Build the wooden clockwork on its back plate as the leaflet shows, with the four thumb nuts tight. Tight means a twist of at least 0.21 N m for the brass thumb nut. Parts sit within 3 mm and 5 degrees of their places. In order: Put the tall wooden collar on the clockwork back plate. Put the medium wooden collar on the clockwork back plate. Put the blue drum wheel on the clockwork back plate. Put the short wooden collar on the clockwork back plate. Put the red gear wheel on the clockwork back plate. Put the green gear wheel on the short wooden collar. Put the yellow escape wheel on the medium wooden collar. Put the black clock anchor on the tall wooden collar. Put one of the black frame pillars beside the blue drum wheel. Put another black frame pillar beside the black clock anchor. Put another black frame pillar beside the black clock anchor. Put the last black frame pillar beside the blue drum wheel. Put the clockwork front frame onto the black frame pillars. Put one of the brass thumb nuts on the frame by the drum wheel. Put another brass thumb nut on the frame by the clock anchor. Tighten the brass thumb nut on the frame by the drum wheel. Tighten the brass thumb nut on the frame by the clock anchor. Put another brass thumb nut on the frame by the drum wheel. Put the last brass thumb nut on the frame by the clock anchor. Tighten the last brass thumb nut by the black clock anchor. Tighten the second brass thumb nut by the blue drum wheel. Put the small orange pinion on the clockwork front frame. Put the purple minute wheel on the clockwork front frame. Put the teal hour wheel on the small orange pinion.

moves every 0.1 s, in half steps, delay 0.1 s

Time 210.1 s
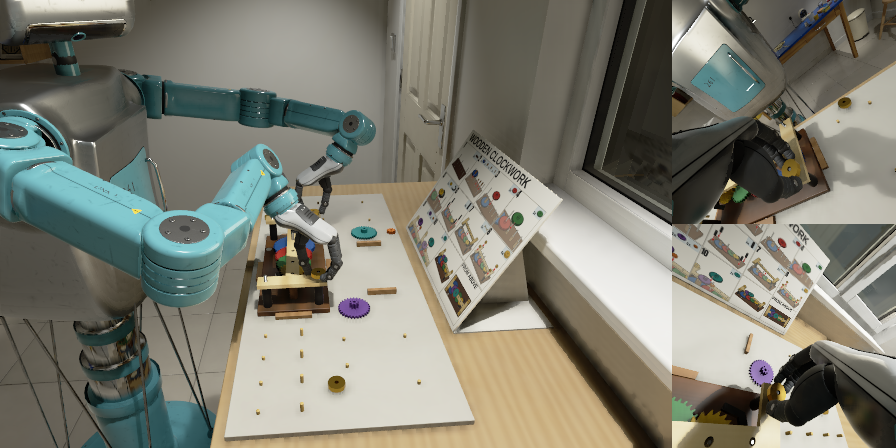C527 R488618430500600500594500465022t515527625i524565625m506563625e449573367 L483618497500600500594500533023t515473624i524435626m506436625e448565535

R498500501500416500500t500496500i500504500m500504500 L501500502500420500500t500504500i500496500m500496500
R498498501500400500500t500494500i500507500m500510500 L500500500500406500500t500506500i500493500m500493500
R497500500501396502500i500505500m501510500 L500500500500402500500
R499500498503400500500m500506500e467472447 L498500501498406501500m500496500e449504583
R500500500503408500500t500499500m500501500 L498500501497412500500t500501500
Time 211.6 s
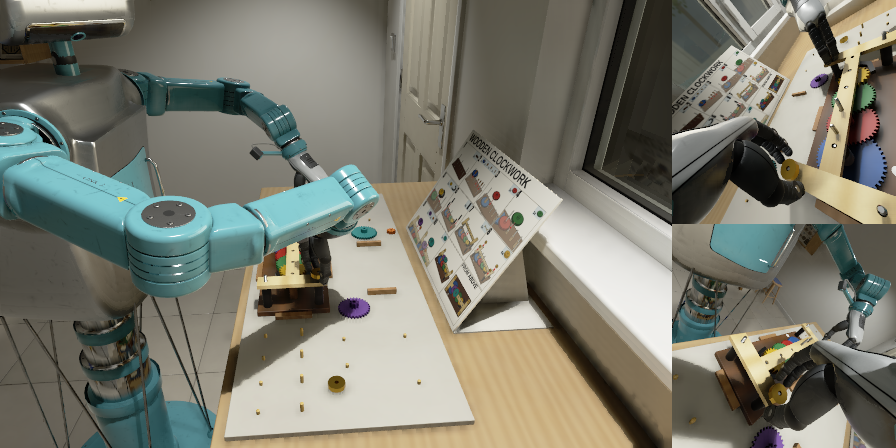C527 R487618430500600501449499586038t515520625i523572625m506573625e449566362 L482618497499600500411499546037t515480624i524427626m507428625e425565572

R501500502499396498500 L503500500500402500500
R500500500497396500500e526480602 L502498499500400500500
R499500498497394500500 L500500500502400499500
R502500499496404498500 L500502500503410500500
R502506499496442498500 L500506500501446502500
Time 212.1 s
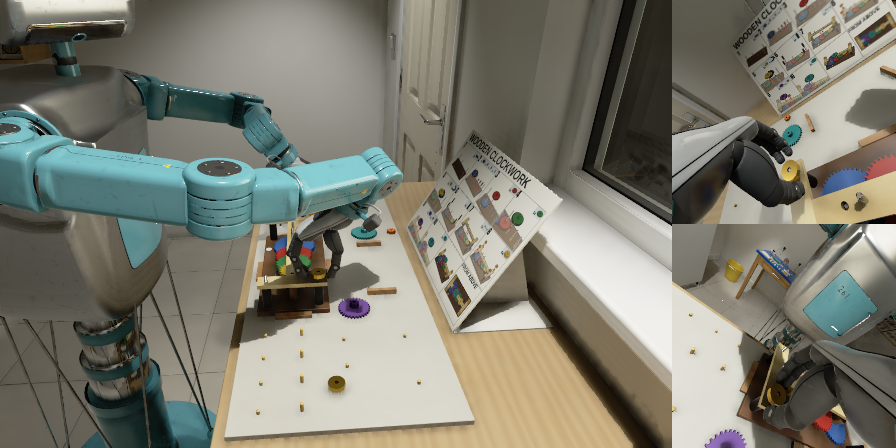C527 R487618430499600501400499499038t515520625i523572625m506573625e458562392 L483618497500600499413500451037t515480624i524427626m506428625e437573555

R502510499 L497510500501480502500
L498508501
L500504500
Ri500501500
hold
Lt500499500
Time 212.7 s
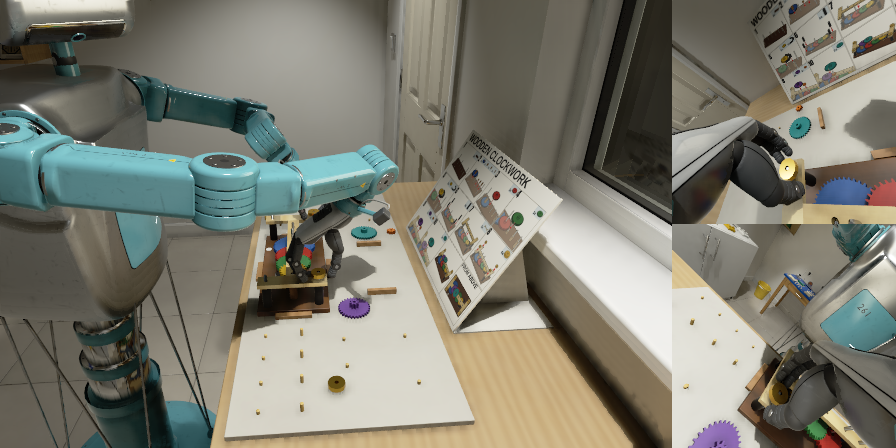C527 R487619430500600500401500490037t515520625i524572626m506573625e458562394 L483619497500600500417500444037t515480624i524427626m507428625e438575552

Ri501501501
R502502499
R502498499 L500498500
R502496499 L500494500
Ri500501500
hold
R500498500i499500499
hold
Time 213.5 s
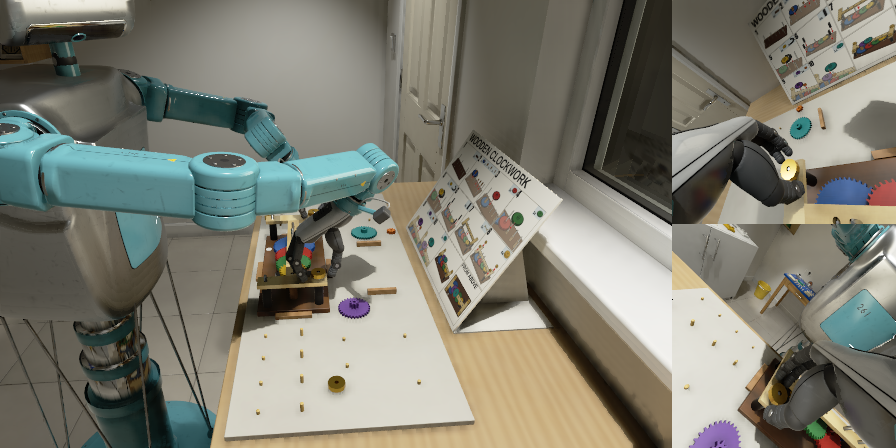C527 R487618430500600500400500490038t515520625i524573626m506573625e458562394 L483618497500600500417500444037t515479624i524427626m507428625e438574552

Rt500504500i500495500m500497500 Lt500497500i500505500m500503500
Rt500506500i500496500m500495500 Lt500495500i500506500m500505500
Ri500496500m500495500 Li500506500
Rt500505500i500495500m500495500 L500500500500502500500t500496500i500506500m500505500
R500500500500502500500t500505500m500495500 Lt500496500i500506500m500505500
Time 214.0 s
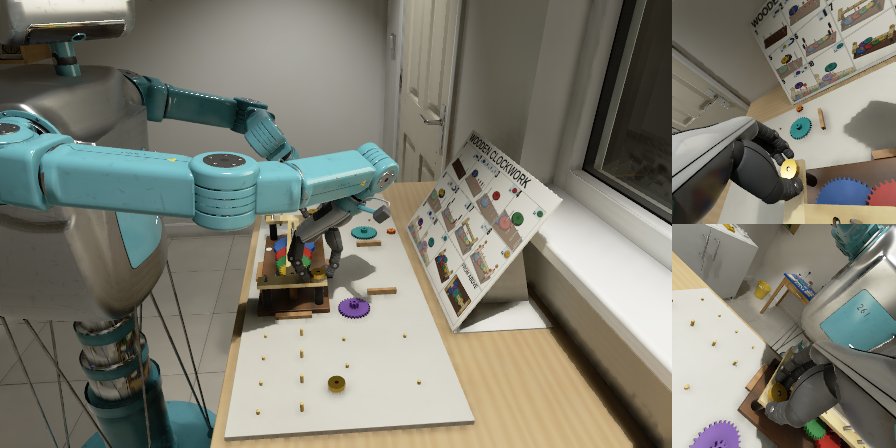C527 R487618430500600500400500490027t515526625i524568625m506567625e458562394 L483618497500600500417500444026t515474624i524434626m506433625e438574552

R500500500500504500500t500499500i500495500m500495500 L501500502500504500500t500496500i499506500m500505500
R499500498500508500500t500499500i500495500m500495500 L501500502500510500500t500501500m500505500
R499500498500522500500i500495500m500499500 L500500500500522500500t500496499i499503499m500501500
R500502500500540500500i500495500m500501500e497500472 L500502500500538500500t500489497i499505498m500502498e483484532
R500502500502568499500t501506499i500498499m500498499 L500502500500568500500t500483495i499508497m500504497
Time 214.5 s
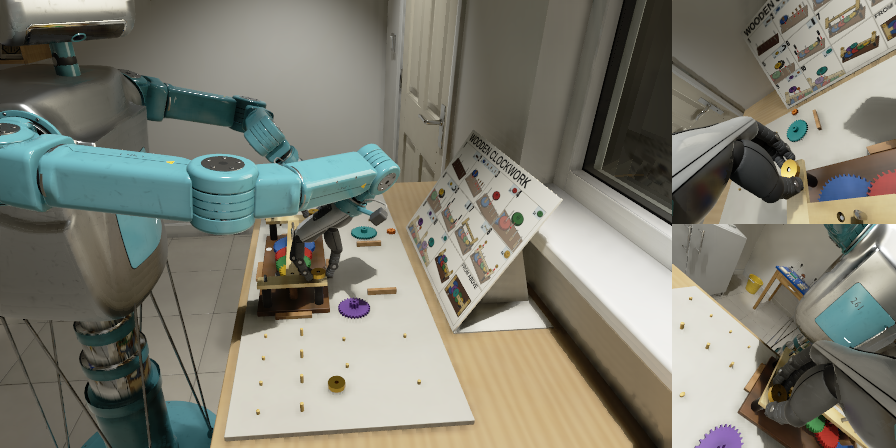C527 R487618430500600499400500503023t515525625i524562626m506564626e458562392 L483618497500600500411500455022t516474625i524438626m506437625e437574555

R501500502502592499500t501512497i499496498m500494498 L500500500500592500500t500483495m500506497
R501500502501602502500t502517496i498494498m500491497e478510405 L498500501500602500500i499508497
R502500499501604502500t502516496i498493498m499491497 L498500501498604501500m499506498
R500500500502598499500t501515496 L500500503498600501500t501485496
R500500500502594499500m499490496e460500410 L501500502498594501500e481464526
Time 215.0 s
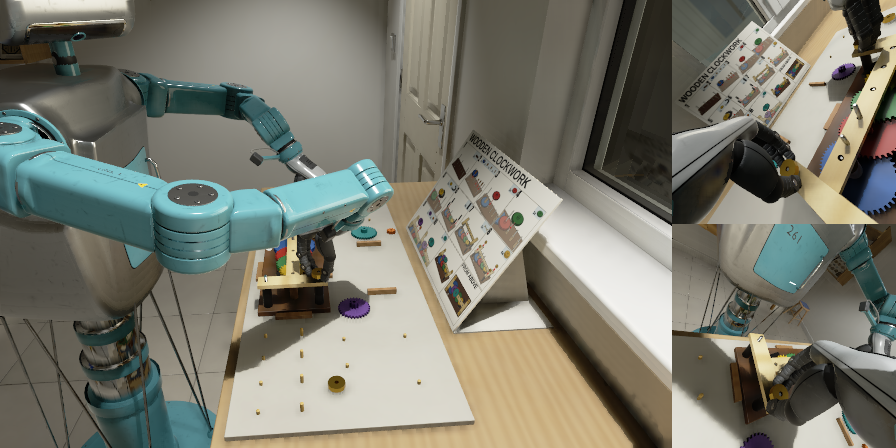C527 R487618430500600499437501578019t515529624i523561625m506564626e453564372 L483619497499600501408499539019t516471624i524438625m506436625e427568570

R502500499503590500500 L501500502497588500500
R502500499502586499500 L501500502497584500500
R500500497502582499500 L501498502499582498500
R500498497502580499500e473476455 L503498500500582500500
R500500497500578500500 L503500500498580501500
